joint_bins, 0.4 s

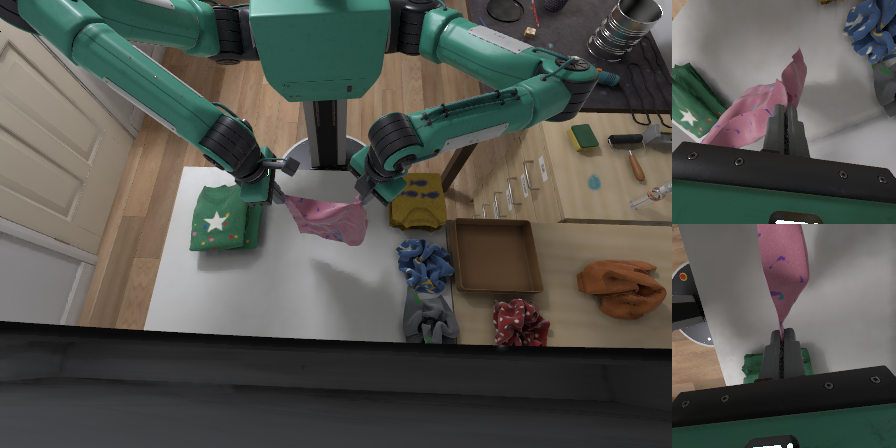R joints 142 31 -134 112 -44 56 -33, 516 -118 311, 2 24 -97, 100 -9 0, 2. L joints 108 33 -89 104 111 -88 22, 533 77 320, -2 -15 -99, 77 63 -11, 2. Torso joints 596. Base. Camera 852 -2 970, -37 1 -93, 6 100 -1

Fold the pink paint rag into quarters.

128 128 128 128 128 128 128 12 128 128 128 128 128 128 128 1 128 128 128 128
